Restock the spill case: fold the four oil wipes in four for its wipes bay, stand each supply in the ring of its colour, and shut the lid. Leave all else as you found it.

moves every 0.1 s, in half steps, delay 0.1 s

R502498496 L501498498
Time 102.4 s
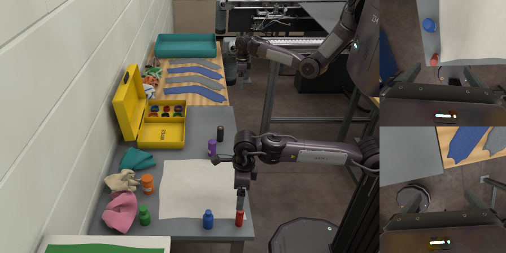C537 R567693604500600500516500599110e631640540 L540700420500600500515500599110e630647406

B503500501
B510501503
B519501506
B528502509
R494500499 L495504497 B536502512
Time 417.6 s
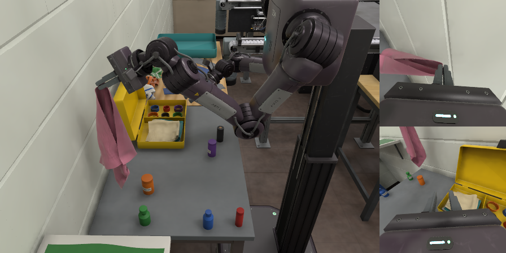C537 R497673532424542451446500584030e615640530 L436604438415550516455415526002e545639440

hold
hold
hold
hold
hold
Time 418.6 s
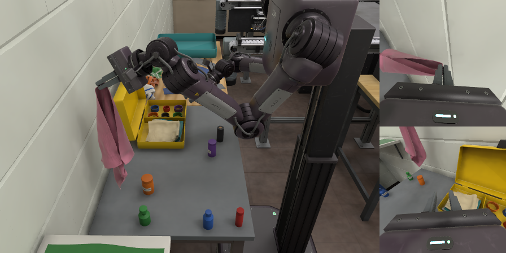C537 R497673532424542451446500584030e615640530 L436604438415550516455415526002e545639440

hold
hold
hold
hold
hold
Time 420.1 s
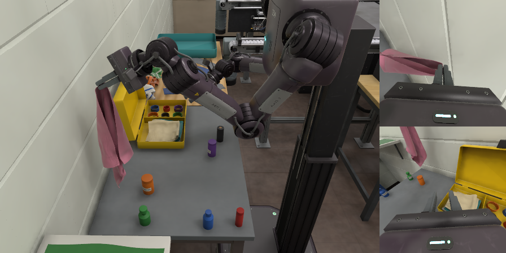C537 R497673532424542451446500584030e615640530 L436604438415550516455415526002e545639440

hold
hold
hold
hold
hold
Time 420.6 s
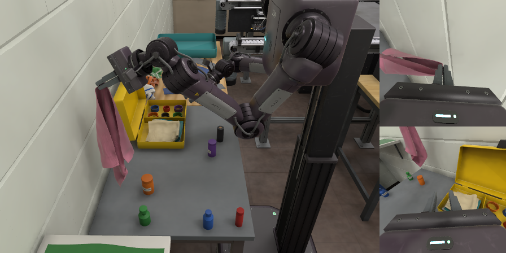C537 R497673532424542451446500584030e615640530 L436604438415550516455415526002e545639440

hold
hold
hold
hold
hold
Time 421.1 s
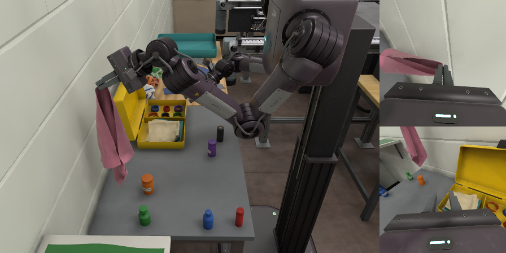C537 R497673532424542451446500584030e615640530 L436604438415550516455415526002e545639440

hold
hold
hold
hold
hold
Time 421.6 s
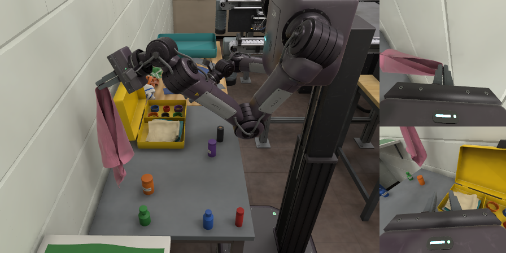C537 R497673532424542451446500584030e615640530 L436604438415550516455415526002e545639440

hold
hold
hold
hold
hold
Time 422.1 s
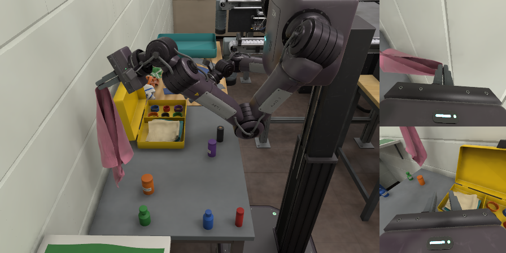C537 R497673532424542451446500584030e615640530 L436604438415550516455415526002e545639440

hold
hold
hold
hold
hold
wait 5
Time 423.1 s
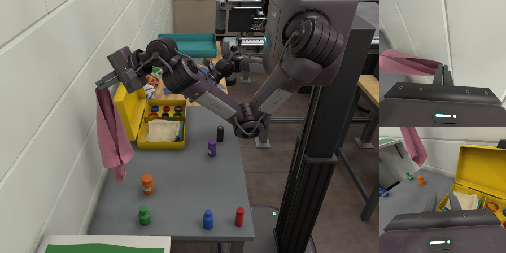C537 R497673532424542451446500584030e615640530 L436604438415550516455415526002e545639440

hold
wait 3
L508500506506496501500
L514500512512492499500
L519498516517490497500
L521498520520488497500
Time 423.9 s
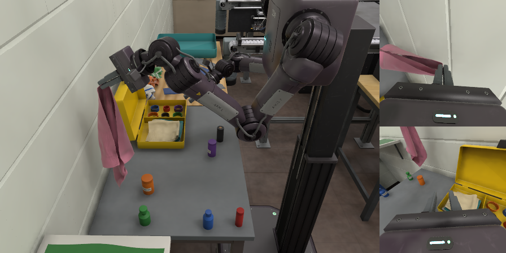C537 R497673532424542451446500584030e615640530 L438604440414549515453414519002e546640439

L522498523521486498500
L522500523521484498500
L522500523522486496500
L523502521522486496500
L522500523521486498500
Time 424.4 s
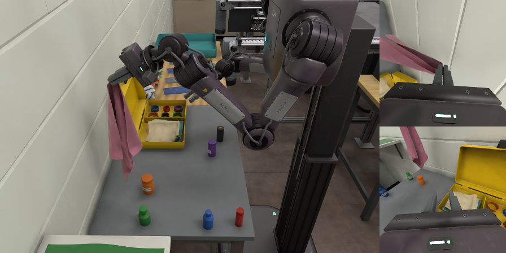C537 R497673532424542451446500584030e615640530 L443605446414550514449414494002e551643432

L522500523521486498500
L522498523521486498500
L523500521522484496500
L523500521522484496500
L522500523521486498500
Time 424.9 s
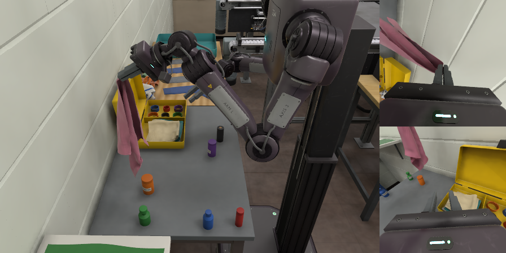C537 R497673532424542451446500584030e615640530 L449605453414550512449420469002e552643419

L522500523521486498500
L523500521521486498500
L523500521523486498500
L522500523523486498500
L522500523521486498500
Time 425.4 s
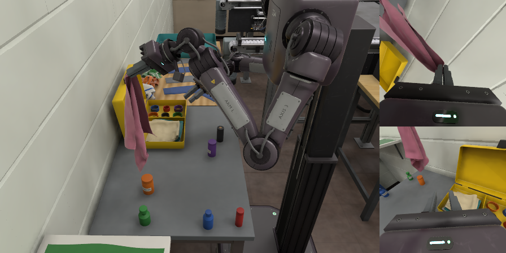C537 R497673532424542451446500584030e615640530 L455606459414549510454430446002e549639406

L522500523521488498500
L522502523523488498500
L523502521521486498500e464460461
L523502521521486498500e454452463
L522502523521486498500e454448472
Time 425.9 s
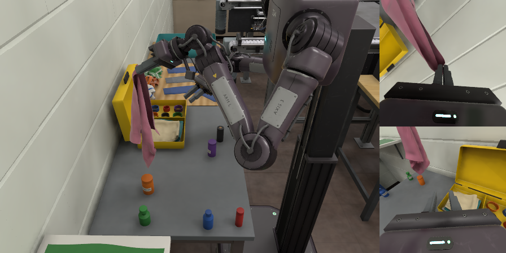C537 R497673532423542451446500584030e615640530 L460606465413549509461444427002e542630395

L521502520520488497500e448442478
L519500516517490497500e445436485
L516502513513492497500e452444493
L512500508510492498500e463456497
L507500504e481478502
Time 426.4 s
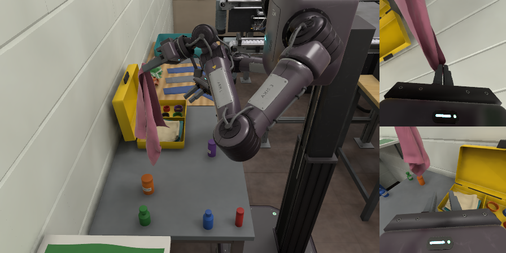C537 R497673532423542451446500584030e615640529 L464607469414550508468458415002e528614388

Le494496504
hold
hold
hold
B496502500
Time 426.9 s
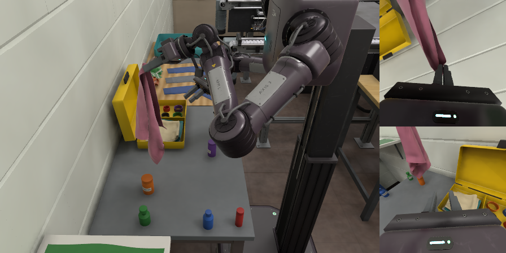C537 R497673532424542451446500584030e615640529 L465607469414550508469459414002e525610388

B487509501
B476517502
B465524502
B456529503
L513496493 B452531504
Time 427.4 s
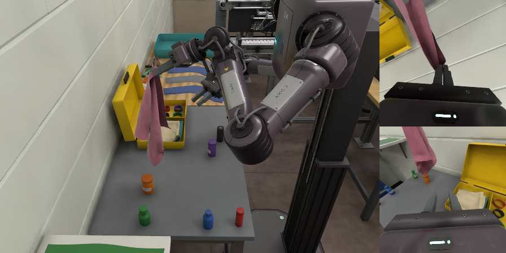C537 R508673523424542451446500584030e625640522 L476607461414550507469459414002e535610380

B453531504
B457529503
B464525502
B474518501
B485509501
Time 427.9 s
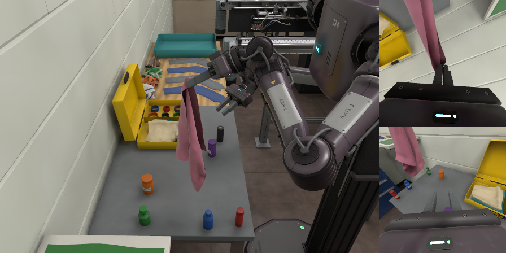C537 R531672504424542450445500583030e647640506 L500607441413550507470460414002e560611363

hold
hold
hold
hold
hold
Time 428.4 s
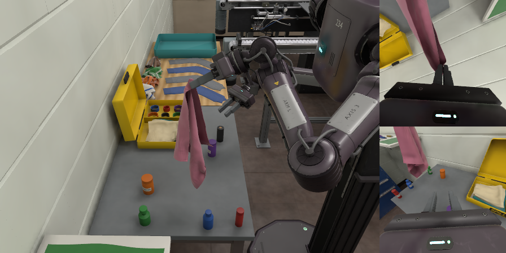C537 R532673504425542450445500583030e650640504 L501608441414550506470459414002e564611361

hold
hold
hold
hold
hold
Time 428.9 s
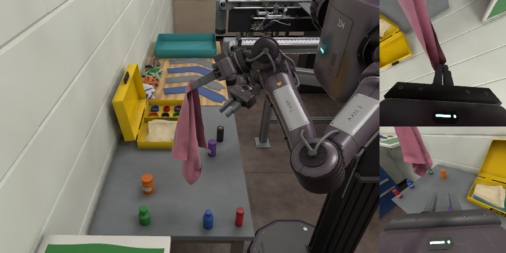C537 R533673503424542450445500583030e651640503 L502607440414550506470459414002e564610360

hold
hold
hold
hold
hold
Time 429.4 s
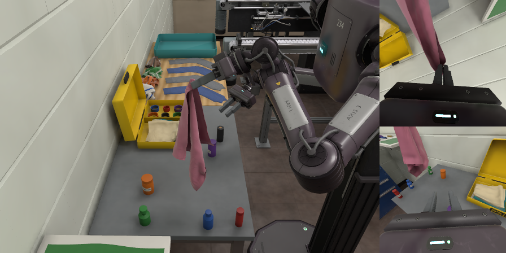C537 R533673503424542450445500583030e651640503 L502607440414550506470459414002e564610360

hold
hold
hold
hold
hold
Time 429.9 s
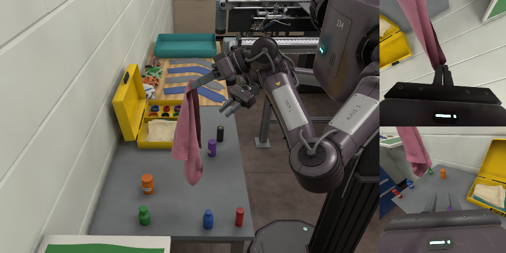C537 R533673503424542450445500583030e651640503 L502607441414550506470459414002e564610360

hold
hold
hold
hold
hold
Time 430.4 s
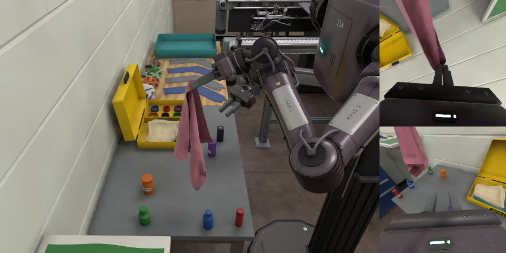C537 R533673503424542450445500583030e651640503 L502607441414550506470459414002e564610360

hold
hold
hold
hold
hold
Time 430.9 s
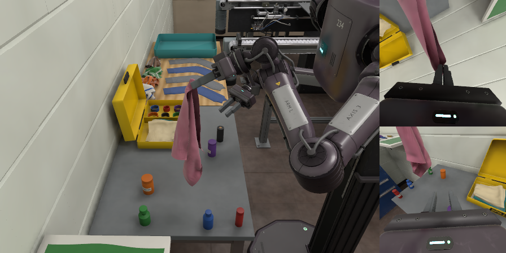C537 R533673503424542450445500583030e651640503 L502607441414550506470459414002e564610360

hold
hold
hold
hold
hold
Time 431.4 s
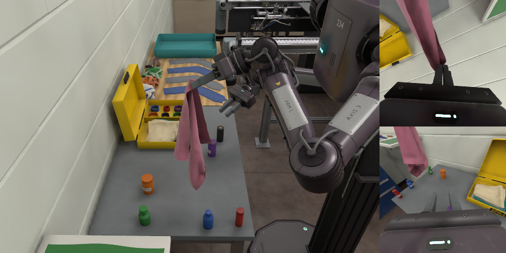C537 R533673503424542450445500583030e651640503 L502607441414550506470459414002e564610360

hold
hold
hold
hold
hold
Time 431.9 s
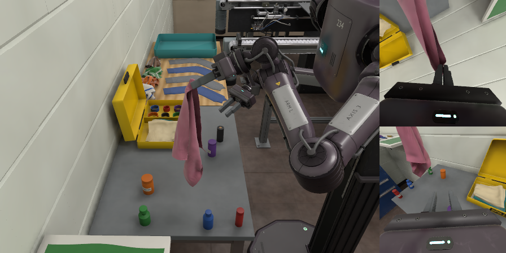C537 R533673503424542450445500583030e651640503 L502607441414550506470459414002e564610360

hold
hold
hold
hold
hold
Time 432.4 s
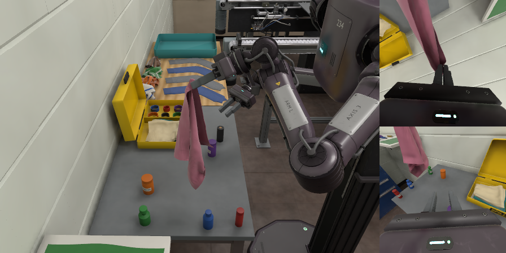C537 R533673503424542450445500583030e651640503 L502607441414550506470459414002e564610360

hold
hold
hold
hold
hold
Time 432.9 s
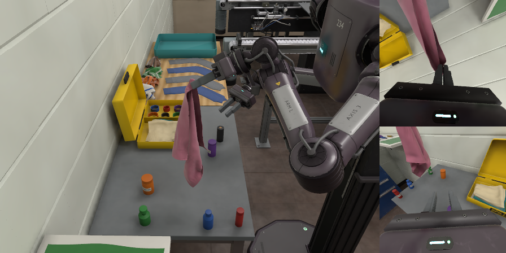C537 R533673503424542450445500583030e651640503 L502607441414550506470459414002e564610360

hold
hold
hold
hold
hold
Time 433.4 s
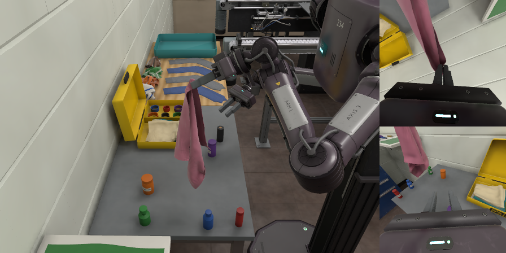C537 R533673503424542450445500583030e651640503 L502607441414550506470459414002e564610360

hold
hold
hold
hold
hold
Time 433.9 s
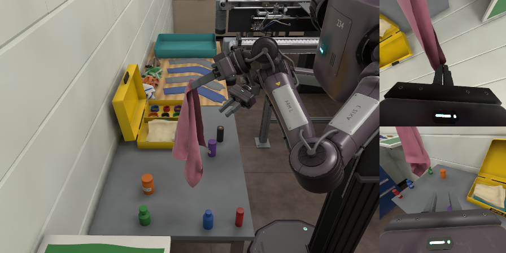C537 R533673503424542450445500583030e651640503 L502607441414550506470459414002e564610360

hold
hold
hold
hold
hold
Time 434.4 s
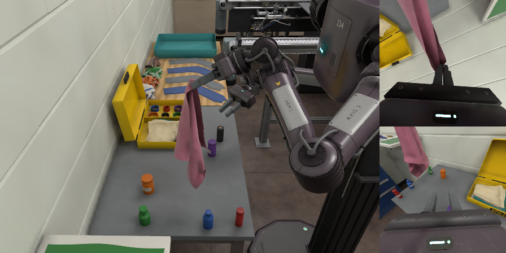C537 R533673503424542450445500583030e651640503 L502607441414550506470459414002e564610360

hold
hold
hold
hold
hold
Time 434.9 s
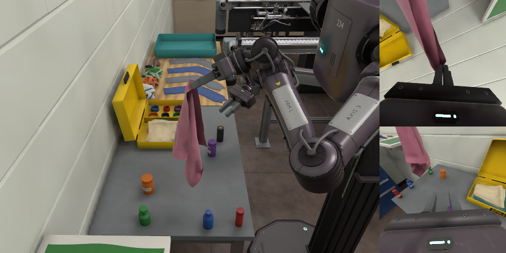C537 R533673503424542450445500583030e651640503 L502607441414550506470459414002e564610360

hold
hold
hold
hold
hold
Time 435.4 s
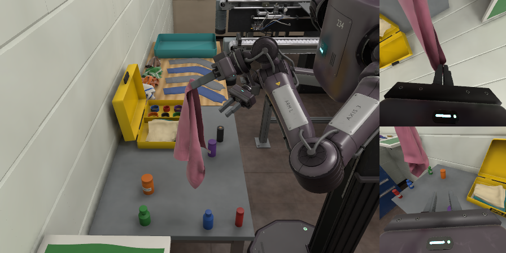C537 R533673503424542450445500583030e651640503 L502607441414550506470459414002e564610360

hold
hold
hold
hold
hold
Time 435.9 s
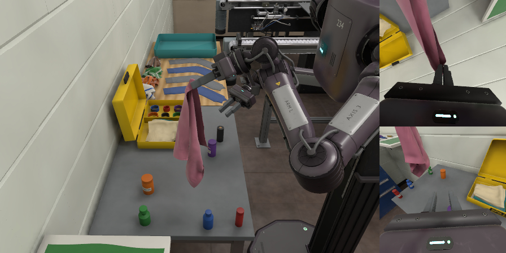C537 R533673503424542450445500583030e651640503 L502607441414550506470459414002e564610360

hold
hold
hold
hold
hold
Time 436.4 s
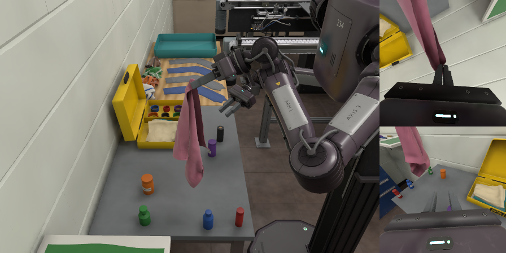C537 R533673503424542450445500583030e651640503 L502607441414550506470459414002e564610360

hold
hold
hold
hold
R499498493499504502500e505496494 L500498504500498500500
R495498488499508502500e512494490 L495498504e484486510
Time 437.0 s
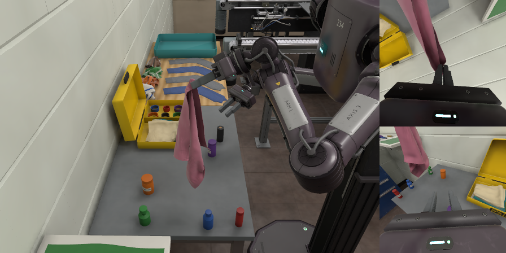C537 R533673503424542450445500583030e651640503 L502607441414550506470459414002e564610360

R497498492501506503500e516494513 L496498503500498500500e487488507
Re520494540 Le496498503
Re520492553
R504498502e516492556
R501496498499502502500e516490548 L503498504
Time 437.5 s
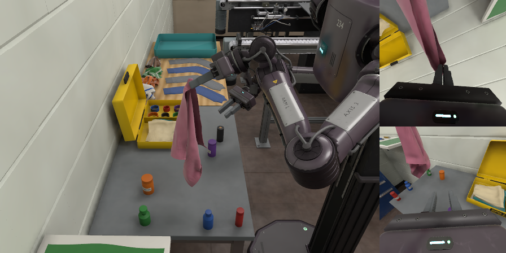C537 R532673502422541453448499585030e656638509 L501607441414550505471459413002e562608361

R494496486498508504500e515490519 L495500509500496500500e481482511
R488496476499514506500 L487500512500494500500e466464518
R487496473499516506500 L485498512500492500500e465462525
R487494473499516506503 L486498513500492500500e467466526
R487494473499516506500 L486498513500494500500e470468527
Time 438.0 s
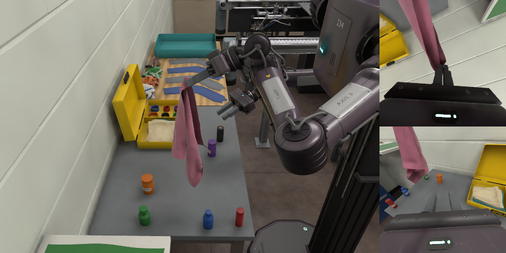C537 R529672497416537460457498590030e660635509 L498607444413550501476459412002e556602365

R487494473499516506500e506490462 L487498516500494500500e474472529
R487494473499516506500e507492481 L487498516500492500500e476474530
R489494477499516506500e507496495 L488498514500492500500e481478528
R496496487e505500521 L495498509e489490517
Re503504547 L501498503e497500505
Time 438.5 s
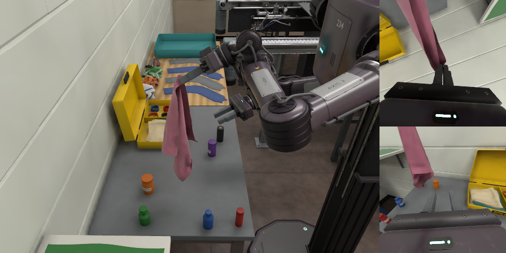C537 R525671490410532472469497595033e662633501 L493607448414550495481459411002e549593372

Re500504556
Re498504557
R501498498499502502500e493504553 L502498501
R495498488498508504500e492504525 L496500507500496500500e493494514
R489496478499514506500e491506482 L489500512502494501500e486484527
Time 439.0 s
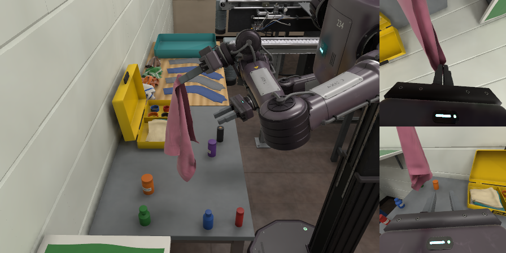C537 R525670489409531474472497596033e663633515 L493607448414550495481459411002e548593373

R489496474499516506500 L486498513502494501500e485484530
R488494471499516506500 L485498512500494500500e486488531
R488492471499516506500 L486498513500492500500e488488532
R490494475499516506500 L488496514500492500500e490492529
R494496486500510504500e488508494 L495498509e495498518
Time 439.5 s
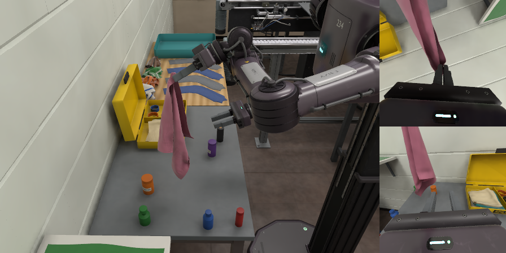C537 R521669482404526488486497599033e661634506 L488607452414550489488460409002e544588381

Re485514537 Le499502506
Re483514554 L504498502
Re482512554
R502500496500502500500e480512539 L501498503
R496496487498508504500e481512497 L495498506499496502500
